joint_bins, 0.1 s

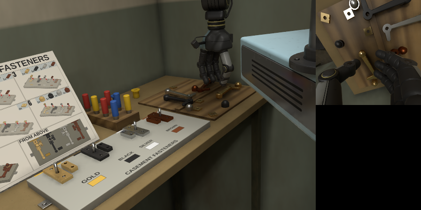R joints -43 52 -38 107 52 40 -49, 678 161 79, 0 2 -100, 93 37 0, 36, tips 0 -33 175, 30 26 178, 0 26 177, -30 27 177. Torso joints 621. Base. Camera -372 403 401, 94 -1 -35, -6 -99 -11

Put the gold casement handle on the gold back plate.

130 127 131 128 126 127 119 46 128 132 127 128 125 127 128 126 127 128 126 128 128 128 128 128
